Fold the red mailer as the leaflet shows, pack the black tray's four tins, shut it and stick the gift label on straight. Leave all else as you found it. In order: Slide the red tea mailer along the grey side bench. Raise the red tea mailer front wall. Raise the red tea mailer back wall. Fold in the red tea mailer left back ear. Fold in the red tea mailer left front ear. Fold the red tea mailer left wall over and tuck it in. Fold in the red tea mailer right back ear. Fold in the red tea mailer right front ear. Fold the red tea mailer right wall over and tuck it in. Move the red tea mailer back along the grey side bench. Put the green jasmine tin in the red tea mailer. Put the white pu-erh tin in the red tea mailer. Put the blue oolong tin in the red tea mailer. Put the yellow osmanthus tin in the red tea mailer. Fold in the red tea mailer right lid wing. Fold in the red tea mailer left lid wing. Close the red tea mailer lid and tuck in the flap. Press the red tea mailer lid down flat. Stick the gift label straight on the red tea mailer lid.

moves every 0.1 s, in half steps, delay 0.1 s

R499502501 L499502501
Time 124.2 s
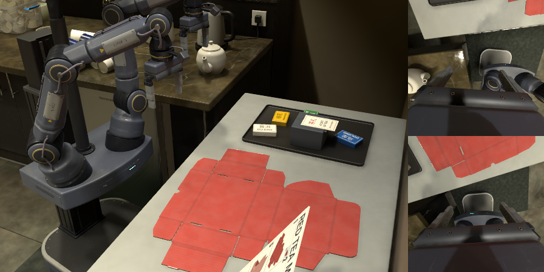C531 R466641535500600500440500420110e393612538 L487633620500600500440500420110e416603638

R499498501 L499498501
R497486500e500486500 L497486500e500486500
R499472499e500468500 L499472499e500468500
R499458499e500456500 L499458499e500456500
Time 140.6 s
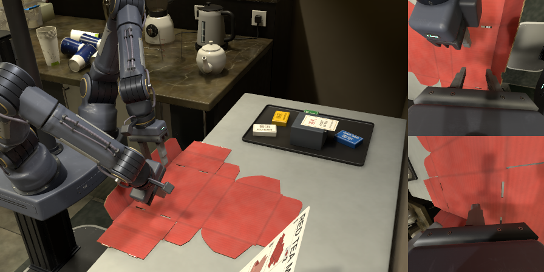C531 R463692487525581553459558430003e390594457 L461678504514599494412515545053e437582578

R499472442528530543540 L525572488509502519500
R502480448533534547540 L508586497503500506500
R502482450534536548540 L503586500
R504484452534536548540 L499568501
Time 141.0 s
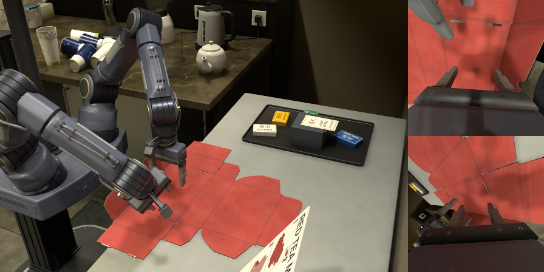C531 R463686475514575565429553454061e392597454 L466694502499600501411499546086e450594567

R505486456534536548534 L499542501497500497500
R504486455533536550500 L499518501494500489500
R504486455534536548500 L497500500489500479500
R504486455533536547500 L499498501488500472500
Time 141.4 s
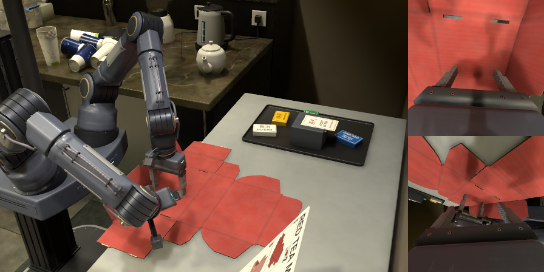C531 R464682464508561579405530487102e399606449 L466700502505600498411505546086e451596564

R504486455533536547500 L499498501486500471500
R505484456533536547500 L499498501486500471500
R507486454534538548500 L499498501486500474500
R507490457534536548500 L500502500491500483500
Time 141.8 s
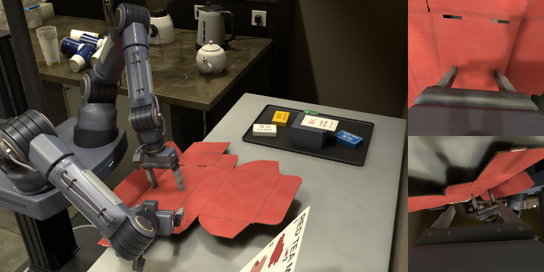C531 R466678453514542590403490520102e402618442 L466698502526596488415529544086e440588564

R506496462534538548500
R507506471533536547500
R509516478534538548500
R509528487534536548500
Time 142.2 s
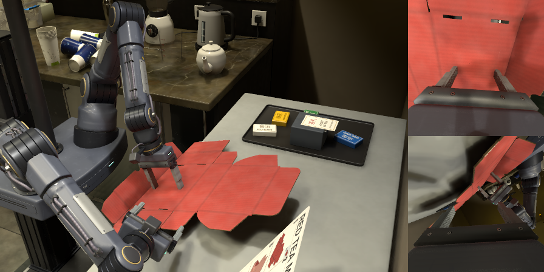C531 R467678447525527593418455535102e402624439 L466698502528595487416531544086e438587564

R508532494531534546500 L501506499498500496500
R506524497519522529500
R501510501507508510500
hold
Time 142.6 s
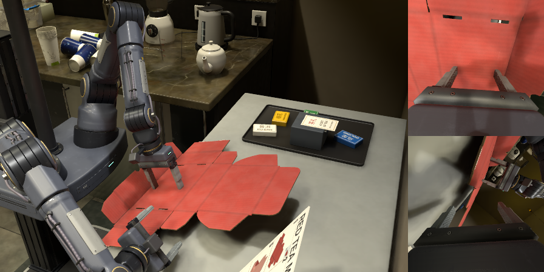C531 R469683445537519591441429539102e401628436 L466698502528595487416531544086e438587564

hold
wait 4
R501502501
hold
hold
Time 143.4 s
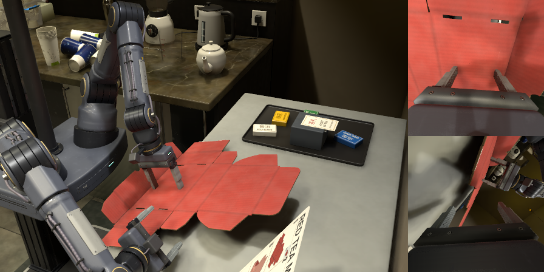C531 R469684445537519591441429539102e401628436 L466698502528595487416531544086e438587564

R499500501
R506500517
R522502547
R535502571
R538500579
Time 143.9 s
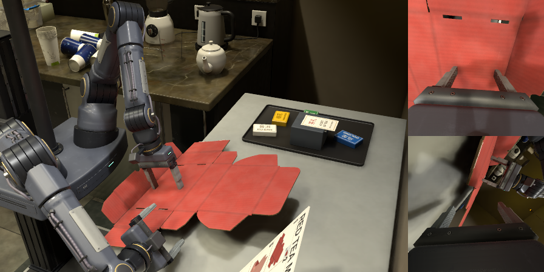C531 R471684449537518591441429539102e402627437 L466698502528595487416531544086e438587564

R538500576 L503510500502500504500
R538500576 L503514500506500514500
R529502557 L503518500509498522500
R512502528 L503520500512498525500
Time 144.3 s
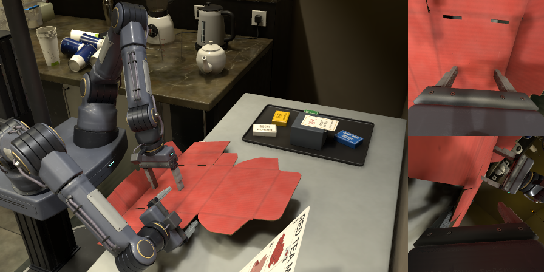C531 R480684466537518591441429538102e406623443 L466698502523597489414525545086e441589565

R502500513497498497483 L501522499514500526500
R499496513494494489500 L500524497511500526500
R499496513491492481460 L500522497508500521500
R499500513486492474460 L497518497505502513500
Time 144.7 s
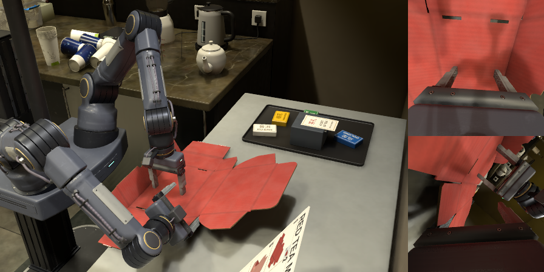C531 R481684470537521591439432540103e407622444 L466700502503600499411504545086e451596565

R499500513485494469460
R498500514485494467460 L493516499
R495500512483494462460
R493498510482494464471
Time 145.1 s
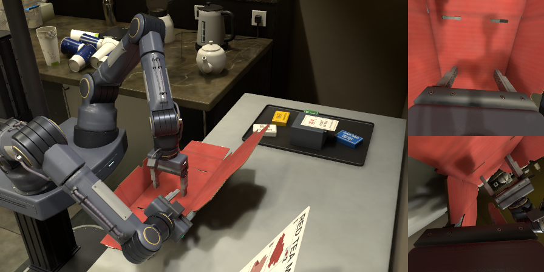C531 R481685471538523589426450545051e406620444 L467701502500600500410500545086e453597564

R492498509483494465475
R492496512485494467500e490486502
R493498507486496474488
R500500503491496483500
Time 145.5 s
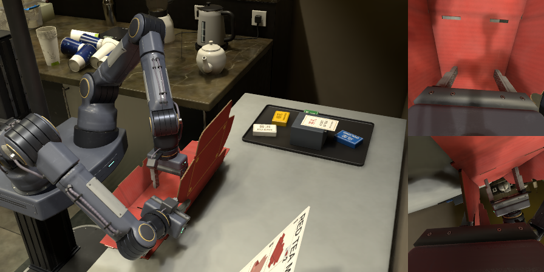C531 R480685472541525588415475547013e403618443 L467701502500600500411500545086e452597564

R503500503497498492500
hold
R503500503
hold
hold
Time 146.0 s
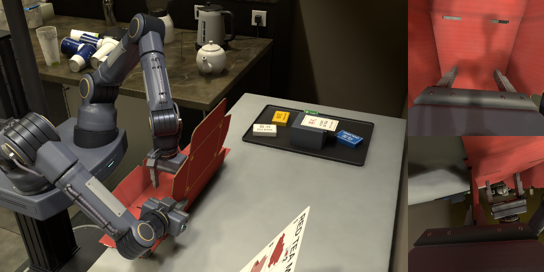C531 R480685472541525588413483546003e403618443 L467701502500600500411500545086e452597564

L506478522500496506460
L517442549499488510460
L530424580499470518460
L536430596498452526500
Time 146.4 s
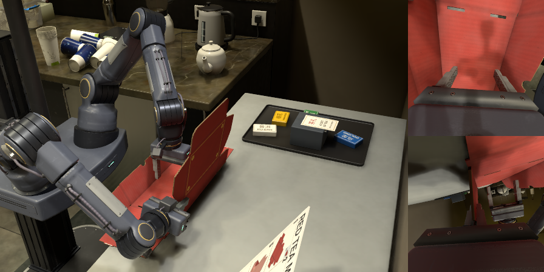C531 R480685472541525588413483546003e403618443 L469693509495600499408496539084e452594570

L539438605497442530460
L543444603497440530460
L564462593495438531460
L585484576495438531460
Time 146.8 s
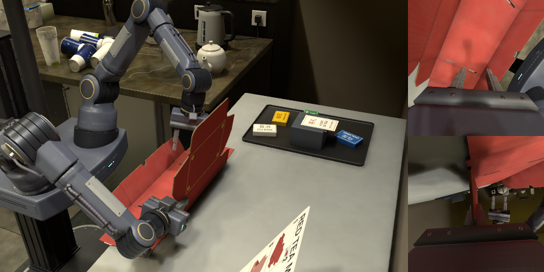C531 R480685472542525587413484546003e403617443 L478680530476597491403476499046e452589590

L605504560495440531460
R500502500497500497500 L611516546497442530468
L619524542497440530500
L618526541497440530500
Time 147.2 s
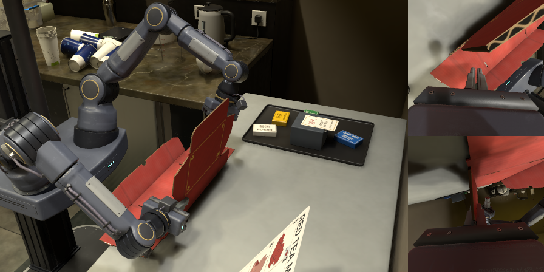C531 R480685472542525587413484546003e403617443 L501681542462589474420455460003e460597596

L607530534495440528500
L588538519497440527500
L533556482497442527500
L478570447497446524500
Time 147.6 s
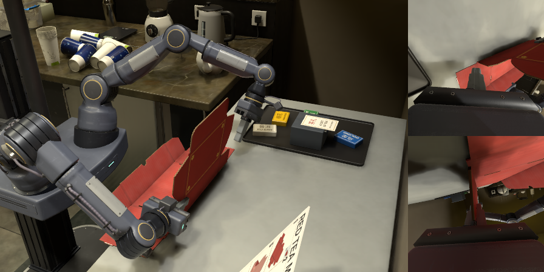C531 R480685472542525587413484546003e403618443 L522688547460579454456440434000e474615597

L435546437496468510500
L416512449497486494500
L406492472498498476500
R499502501 L401488489499500466500
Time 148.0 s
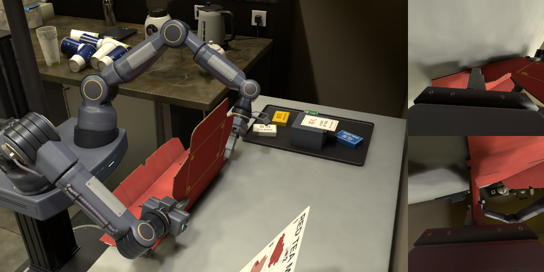C531 R480685472542525587413484546003e403617443 L509695537467576445473436428000e472611599

L403492475500502462500
L416498455500500462500
L445504430502498463500
L472508416503496462500
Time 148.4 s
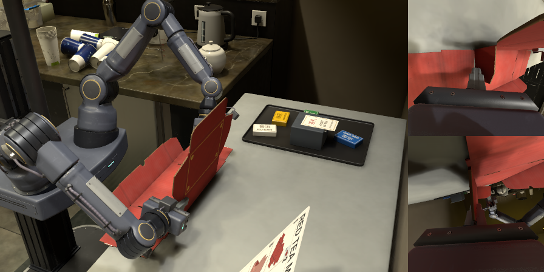C531 R480685472541525588412484545003e403618443 L491694529489582444457446428000e457595603

L500510421503498467500
L515510437502498477500
L516508465501498487500
hold
